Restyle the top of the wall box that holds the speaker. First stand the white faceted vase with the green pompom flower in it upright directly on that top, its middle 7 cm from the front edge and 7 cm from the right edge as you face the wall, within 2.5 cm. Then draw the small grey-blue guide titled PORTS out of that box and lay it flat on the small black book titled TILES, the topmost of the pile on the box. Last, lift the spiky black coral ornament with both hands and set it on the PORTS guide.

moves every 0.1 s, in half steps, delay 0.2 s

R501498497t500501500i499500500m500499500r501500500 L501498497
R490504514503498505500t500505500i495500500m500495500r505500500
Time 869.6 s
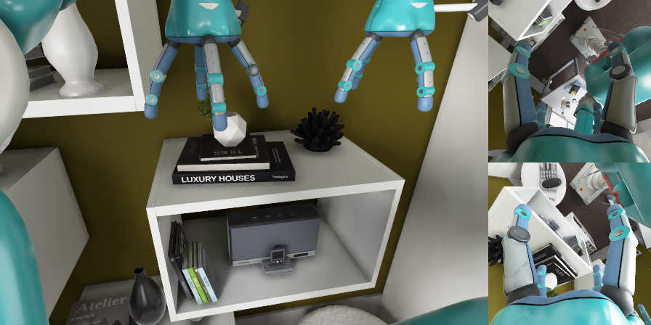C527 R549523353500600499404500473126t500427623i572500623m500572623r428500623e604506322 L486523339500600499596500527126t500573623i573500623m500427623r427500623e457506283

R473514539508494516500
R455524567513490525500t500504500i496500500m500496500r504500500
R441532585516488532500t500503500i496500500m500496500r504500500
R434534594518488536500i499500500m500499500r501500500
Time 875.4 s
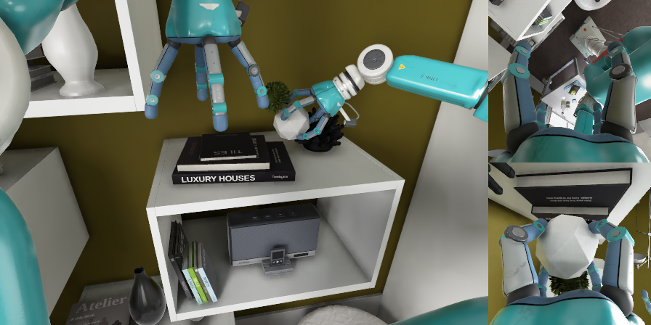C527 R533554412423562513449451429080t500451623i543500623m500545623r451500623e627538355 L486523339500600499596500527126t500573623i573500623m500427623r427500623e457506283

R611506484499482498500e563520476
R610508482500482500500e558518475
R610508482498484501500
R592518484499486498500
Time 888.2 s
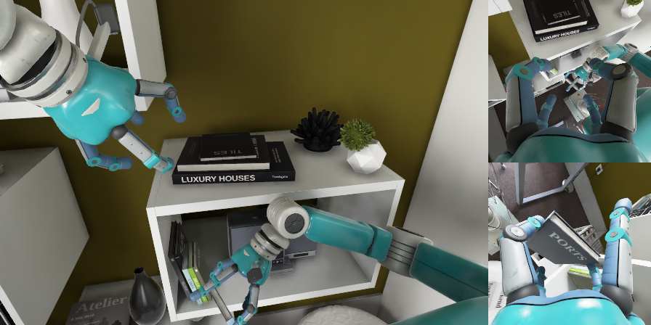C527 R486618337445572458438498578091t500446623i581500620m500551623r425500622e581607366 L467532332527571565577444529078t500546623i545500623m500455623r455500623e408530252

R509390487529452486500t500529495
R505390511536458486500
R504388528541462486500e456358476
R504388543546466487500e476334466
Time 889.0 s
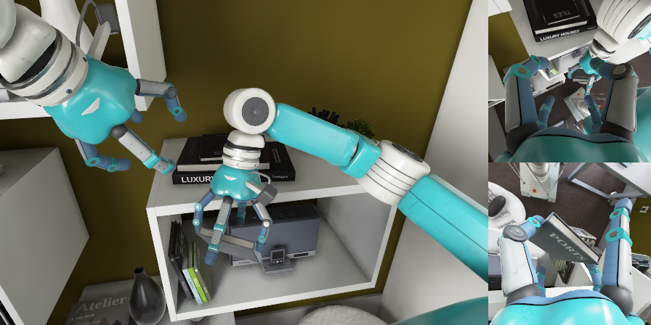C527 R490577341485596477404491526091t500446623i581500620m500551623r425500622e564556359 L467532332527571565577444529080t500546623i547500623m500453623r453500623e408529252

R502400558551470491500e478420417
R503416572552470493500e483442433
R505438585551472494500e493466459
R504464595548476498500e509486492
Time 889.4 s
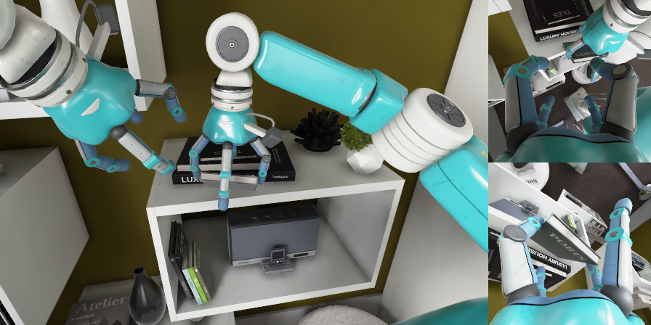C527 R490554356493599515400494498091t500446623i581500620m500551623r425500622e559530338 L467532332527571565577444529080t500546623i547500623m500453623r453500623e408529252

R503486598543480501500e521498518
R503504598537484502500e532506534
R502514596534486504500e535516544
R502522589530486507500
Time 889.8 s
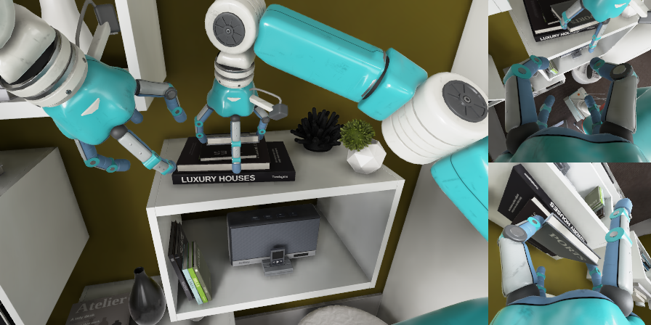C527 R491548377489589545402498480091t500446623i581500620m500551623r425500622e562529340 L467532332527571565577444529080t500546623i547500623m500453623r453500623e408529252

R502526582528488506500
R504520562519492504500
R502512539514496503500
R499502517508498502500
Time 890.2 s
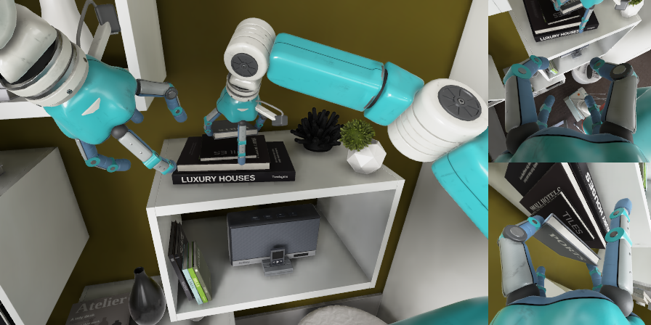C527 R491553397481577560404500471091t500446623i581500620m500551623r425500622e569534348 L467532332527571565577444529080t500546623i547500623m500453623r453500623e408529252

hold
R501496497
hold
hold
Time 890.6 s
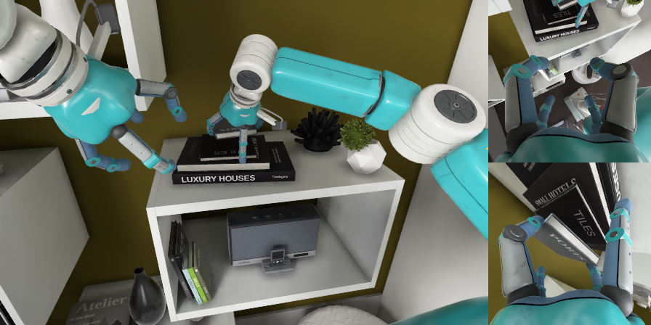C527 R491554401479574564405500469091t500446623i581500620m500551623r425500622e569535349 L467532332527571565577444529080t500546623i547500623m500453623r453500623e408529252

hold
L500496496
L501494494
hold
hold
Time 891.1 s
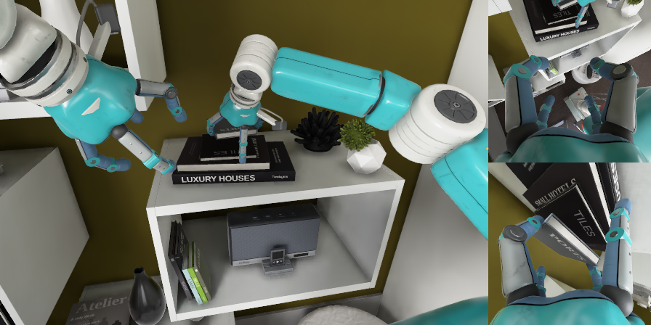C527 R491554401479575563405500469091t500446623i581500620m500551623r425500622e569535349 L467532332527571565577444529080t500546623i547500623m500453623r453500623e408529252

hold
R496514500494504499500
R491532504488510496500
R490536506487510494500 L499498498
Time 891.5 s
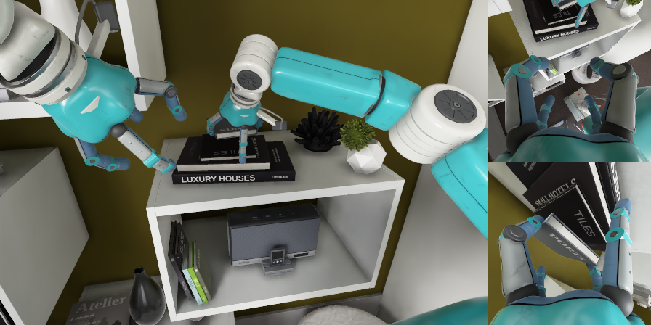C527 R490556401480576562405500470091t500446623i581500620m500551623r425500622e568535349 L467532332527571565577444529080t500546623i547500623m500453623r453500623e408529252

R493530504491508494500
R498524501496504498500
R500520500
R501518502
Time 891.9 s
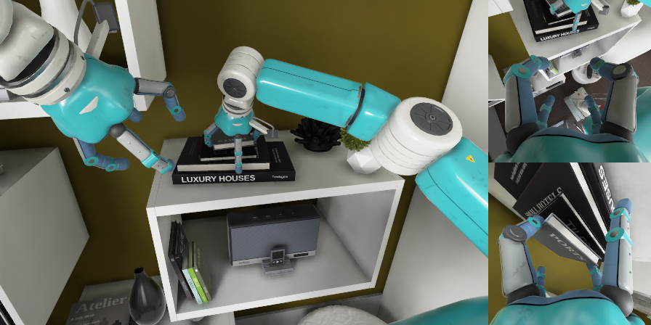C527 R489563402487581558403502476091t500446623i581500620m500551623r425500622e563539349 L467532332527571565577444529080t500546623i547500623m500453623r453500623e408529252

R500518500500500500500t500522498i503500498m500467494
Rt500508500i501500499m500489500
Rt500499500i501500500m500501500
Rt500498500m500502500
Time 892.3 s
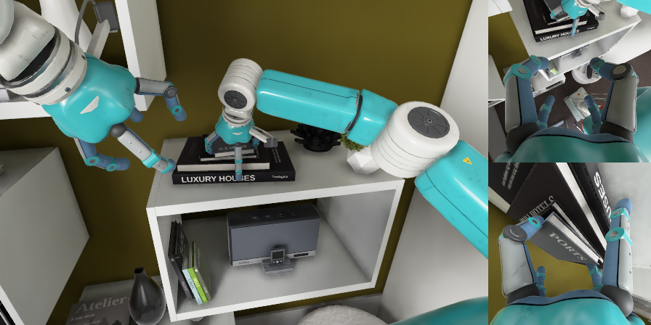C527 R489567403487581557403501476092t500445624i580500620m500551623r425500622e563541351 L467532332527571565577444529080t500546623i547500623m500453623r453500623e408529252

Rt500497500m500503500
Rt500497500m500503500
Rt500493500i508500495m500509500r490500495
Rt500496500i508500494m500508500r488500494
